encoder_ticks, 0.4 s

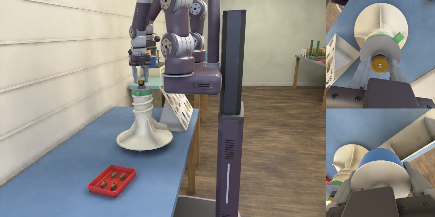R joints 1 -7 22 125 -1 39 20, 320 -197 393, 1 -1 -100, -36 -93 0, 90. L joints -35 0 29 123 0 28 162, 277 39 336, -1 0 -100, 79 61 0, 42. Torso joints 778. Base. Camera -159 1135 548, 28 -92 -29, -96 -28 -4
2064,1971,2302,3465,2041,2494,2279,90,1655,2048,2377,3447,2050,2372,3888,42,778,0,0,2048

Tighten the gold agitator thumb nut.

2064,1971,2302,3465,2041,2494,2279,80,1654,2049,2377,3446,2050,2373,3893,2,778,0,0,2048
